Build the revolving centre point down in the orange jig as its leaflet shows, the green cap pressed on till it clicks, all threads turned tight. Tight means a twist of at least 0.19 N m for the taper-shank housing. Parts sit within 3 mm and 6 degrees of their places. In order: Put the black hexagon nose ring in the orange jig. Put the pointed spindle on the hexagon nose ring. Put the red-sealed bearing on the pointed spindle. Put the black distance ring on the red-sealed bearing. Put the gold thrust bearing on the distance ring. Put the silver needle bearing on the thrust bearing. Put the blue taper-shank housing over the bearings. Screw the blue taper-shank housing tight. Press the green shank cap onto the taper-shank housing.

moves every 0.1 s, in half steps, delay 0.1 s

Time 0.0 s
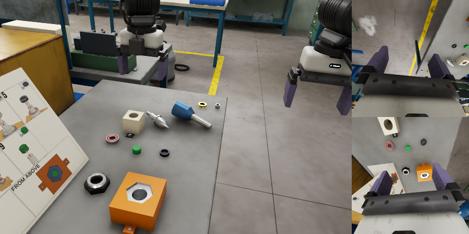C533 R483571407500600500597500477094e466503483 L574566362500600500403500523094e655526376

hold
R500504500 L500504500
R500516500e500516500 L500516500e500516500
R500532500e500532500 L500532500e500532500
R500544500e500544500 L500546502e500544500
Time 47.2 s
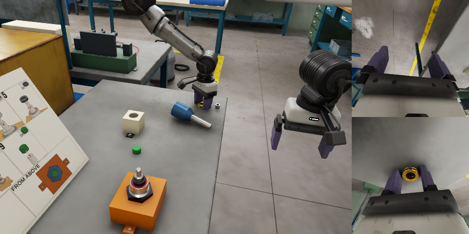C533 R535632477500600500447500585045e471537494 L574593362500600500403500523094e655553376

R500500500
hold
hold
R500494500
R500486498
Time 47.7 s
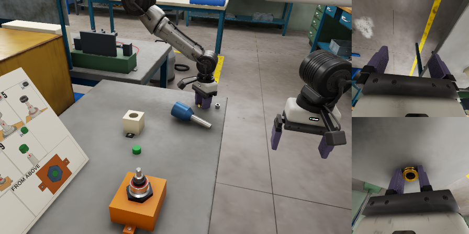C533 R535632477500600500447500585034e471537494 L574593362500600500403500523094e655553376

R497466494
R494448483
R483434461
R474430436
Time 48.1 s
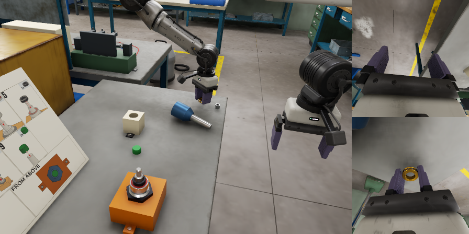C533 R534624474500600500448500585034e469533494 L574593362500600500403500523094e655553376

R468434419
R467442411
R463450409
R462454404
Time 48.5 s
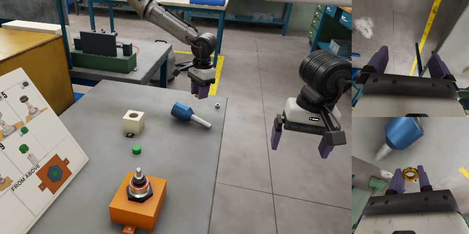C533 R527611457500600500447500585034e464524489 L574593362500600500403500523094e655553376

R462458402
R463462400
R461466400
R461468400
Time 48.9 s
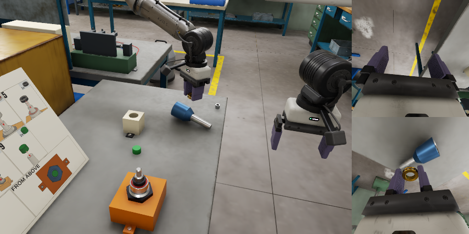C533 R519602437500600500447500585034e461520483 L574593362500600500403500523094e655553376

R461472400
R461474398
R461476398
R459478398
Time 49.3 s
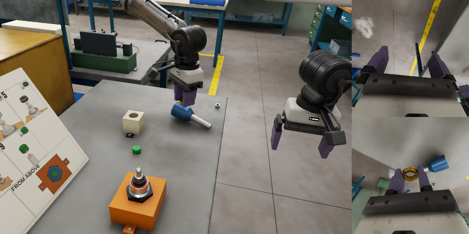C533 R511596416500600500447500585034e461521475 L574593362500600500403500523094e654553376

R459480396
R459484396
R459486396
R459488396
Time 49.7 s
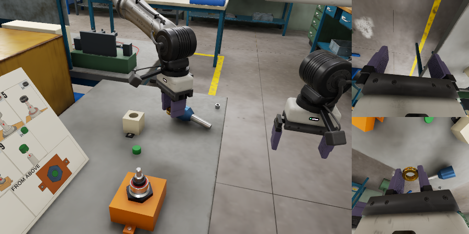C533 R502592394500600500447500585034e463524464 L574593362500600500403500523094e654553376

R459492396
R461498396e521514428
R461504398e526512425
R461510400
